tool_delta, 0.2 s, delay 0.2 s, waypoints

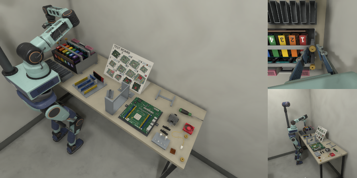R -641 822 1311, 0 100 0, -95 0 32, 35. Base. Camera 1009, 8 73 68, 99 -11 0

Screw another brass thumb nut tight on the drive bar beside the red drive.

R499500500500500427485 B500500500
